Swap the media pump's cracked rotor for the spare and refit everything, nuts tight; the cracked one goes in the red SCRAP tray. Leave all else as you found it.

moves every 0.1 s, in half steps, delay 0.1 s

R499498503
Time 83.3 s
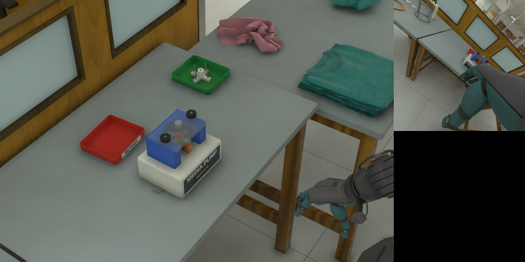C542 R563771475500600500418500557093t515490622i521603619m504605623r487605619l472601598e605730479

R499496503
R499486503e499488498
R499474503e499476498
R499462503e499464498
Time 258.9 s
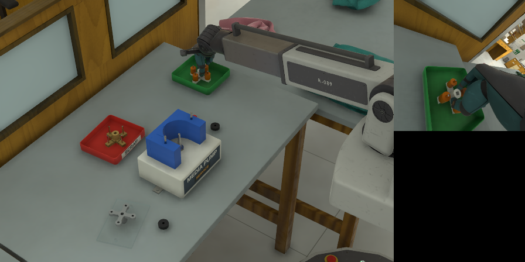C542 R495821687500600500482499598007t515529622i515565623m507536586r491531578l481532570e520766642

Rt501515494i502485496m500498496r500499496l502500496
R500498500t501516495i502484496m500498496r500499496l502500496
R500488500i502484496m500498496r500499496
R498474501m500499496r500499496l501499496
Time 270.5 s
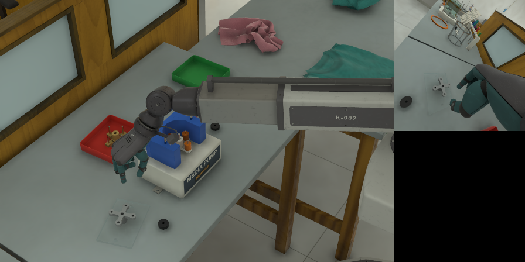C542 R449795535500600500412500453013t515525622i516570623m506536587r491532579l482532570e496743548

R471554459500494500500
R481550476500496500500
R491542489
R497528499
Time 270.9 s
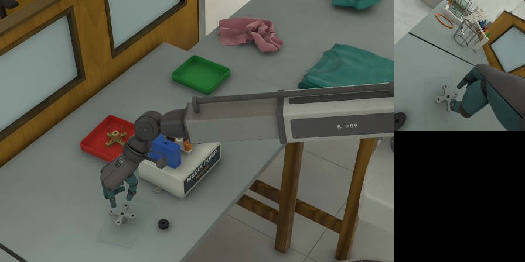C542 R442809525500600501414501449013t515525622i516570623m506536587r491532579l482532570e488754540

R501518502
R501510502
hold
R499500503
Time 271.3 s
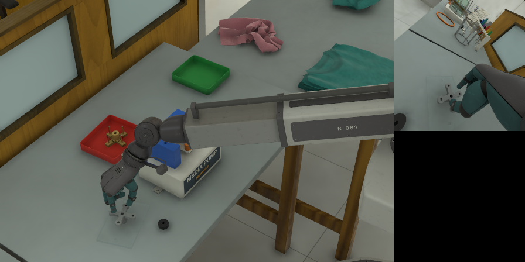C542 R442812525500600501414500449013t515525622i516570623m506536587r491532579l482532570e488758540

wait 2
R499500503
R499512503
R499524503
R499528503
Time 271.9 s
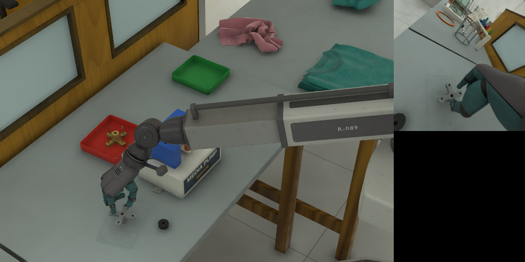C542 R442813525500600501414500449013t515525622i516570623m506536587r491532579l482532570e488759540

R501528502t500501500i500496500
R501522502t500505500i500493499
R499512503
Rt499504500
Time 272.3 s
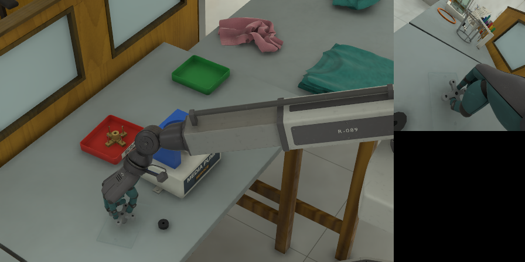C542 R441820525500600501414500449008t515527622i516565623m506536587r491532579l482532570e488764540

Rt500501499i500502500
Rt500505499i500498500m500500499r500499497l500500499
Rt501509497i501492499m500498496r501499496l501499497
Rt501510497i501489498r501499496l501499496
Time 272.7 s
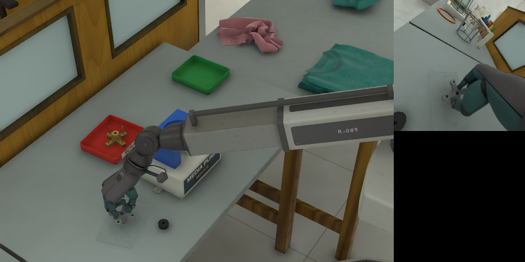C542 R441820525500600501414500449007t515529622i515566623m506536587r491532579l482532570e488764540

Rm500498496r500499496l501499496
Rt501512497i502488497m501498496r500499496l501499496
R501490502m501498496r500499496l501499496
R501476502m500499496r500499496l501500496
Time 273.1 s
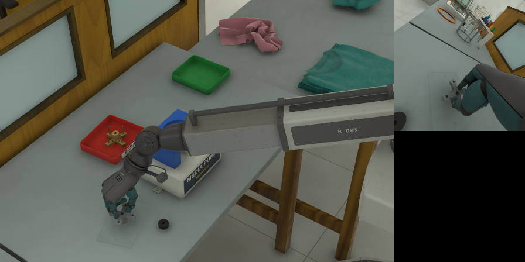C542 R441820525500600501414500449003t515530621i516563622m506533582r492530574l483531565e488764540

R503458505m500499496r500499496l501500496
R508442514498502501500m500499496r500499496
R520432530498506501500m500499496r500499496l500500497
R532426546500508500500m500499496r500499496
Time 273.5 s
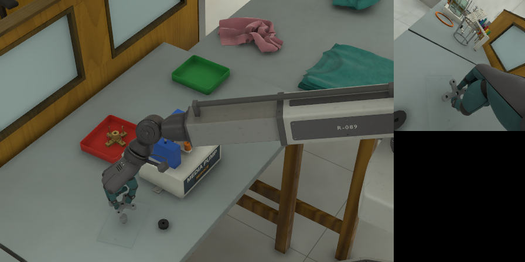C542 R443809527499600500413499450002t515531622i516563622m507532576r492529569l484531559e489757541

R543426558500510500500
R548426567500514500500m500500497r500500496l500500499
R551426572499516498500
R553432575499516498500
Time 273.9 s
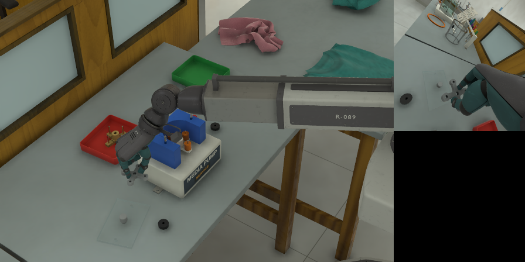C542 R453793540499600500409499458002t515531622i516563622m507531572r492528566l484531557e500743549

R556440581502516499500m500501498r500500497
R558446584502516499500
R560458588500516500500
R560472588499518498500
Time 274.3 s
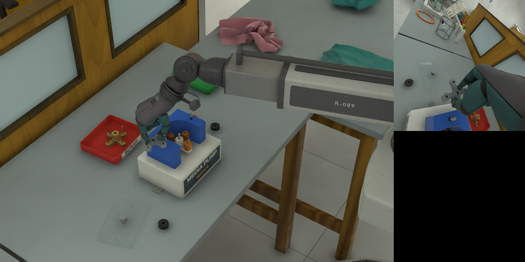C542 R465780558499600500405499470002t515531622i516563622m507532570r492528564l483531556e513731561

R553486580501516497500
R546504568502514499500
R536528553500510500500
R527544538500508500500
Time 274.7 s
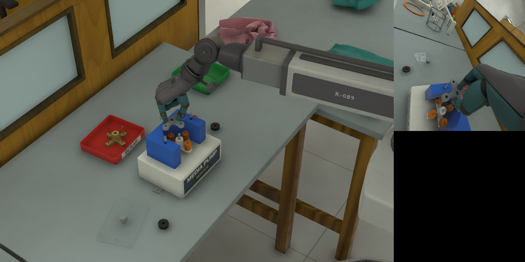C542 R477779574499600500402499481002t515531622i516563622m507532570r492528564l483531556e525728571

R513550522
R507548512
R503536505
R501522502
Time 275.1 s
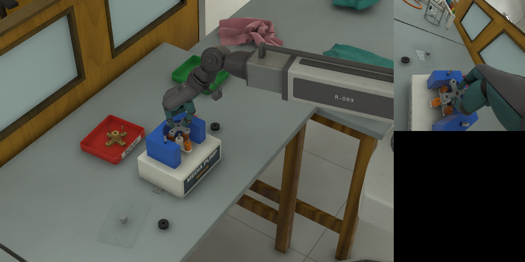C542 R480789578499600500401499483002t515531622i516563622m507532570r492528564l483531556e529737575

R498514501
R498508501
hold
hold
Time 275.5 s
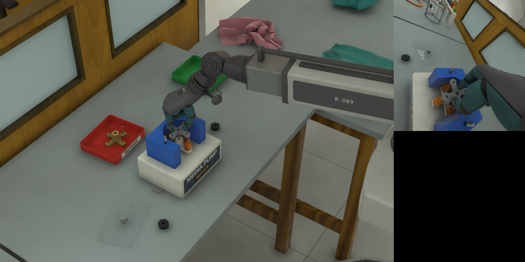C542 R479792578499600500401499483002t515531622i516563622m507532570r492528564l483531556e529740575

R499506503500504500500t502512496r500501498
R499510503500506500500
R499510503500504500500
R499510503
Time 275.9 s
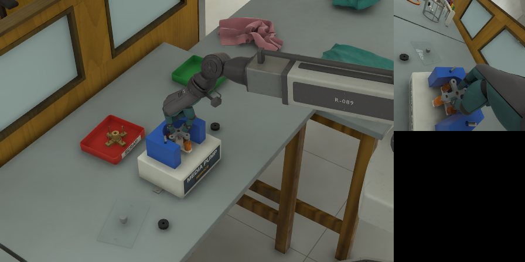C542 R479793578499600500401499486002t516531622i516563622m507532570r492529564l483531556e529741574

R499508503
R499506503
hold
hold
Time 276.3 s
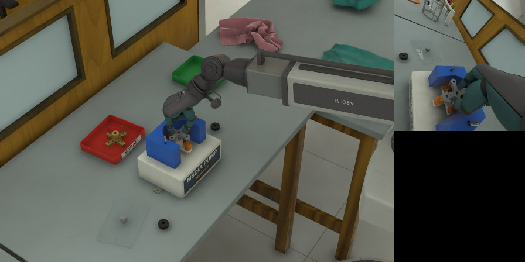C542 R479795578499600500401499486002t516530622i516563622m507532570r492529564l483531556e529742574

hold
R499508503
R499514503
R499516503
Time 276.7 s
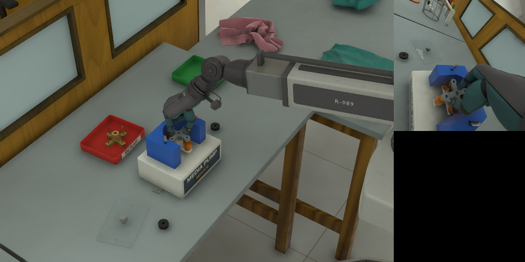C542 R479796578499600500401499486002t516530622i516563622m507532570r492529564l483531556e529743574

R499516503500498500500t501509497i501492498
R499512503t500503499i500497499r500500499
R499508503t500499500i500501500r500499500l500500501
Rr499500500l499500500
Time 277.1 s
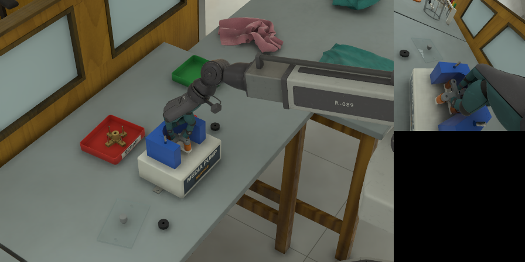C542 R479799578499600500401499485003t516529622i516563622m507532570r493529564l483531556e529746575

Rt500499500i500501500r500500499l501500500
Ri500501500r500501500l501500500
Rt500498500i500503500l501500500
hold
Rt500498500
Ri500499500r500500499
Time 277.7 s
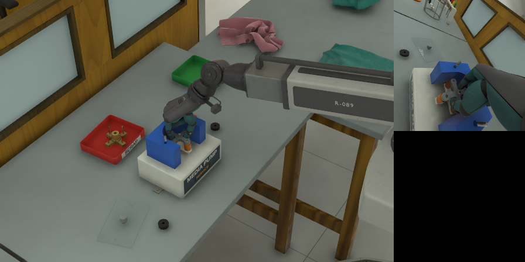C542 R479799578499600500401499485008t516527622i516567622m507532570r492529565l483531556e529746575

Rt500496500i500502500m500500503r500500503l500500502
Rt499496500i499503501m500499507r500499506l500500505
R498494501i499504501m500502508r499501510l499501510
R498484501i499503500m500501506r499502509l499501507
R501466502i500502500m499504507r499502507l499501507
